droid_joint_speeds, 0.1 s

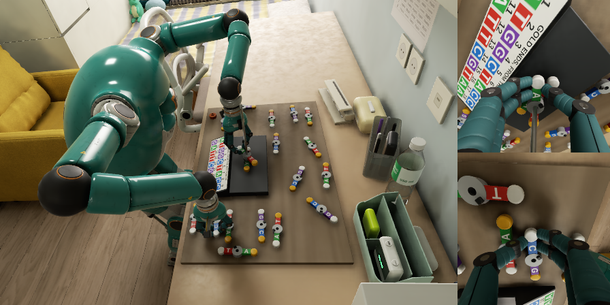R joints 72 113 -74 131 94 -55 -147, 325 -389 779, -3 8 -100, -100 -7 3, 11, tips 0 -17 145, 12 12 146, -12 10 146. L joints 123 31 -92 106 -88 66 137, 394 -88 825, 4 -12 -99, 81 59 -4, 10, tips 0 19 146, 12 -9 146, -12 -8 146. Torso joints 392. Base. Camera 498 -884 1588, -13 71 -69, 99 6 -13

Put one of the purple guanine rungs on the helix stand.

[0.00, 0.00, 0.00, 0.00, 0.00, 0.00, 0.00, 1.00, 0.000, 0.000, 0.000, 0.000, 0.000, 0.000, 0.000, 0.000, 0.000, 0.00, -0.02, 0.00, -0.03, -0.01, -0.01, 0.07, 1.00, 0.000, 0.000, 0.000, 0.000, 0.000, 0.000, 0.000, 0.000, 0.000, 0.000, 0.000, 0.000, 0.00]
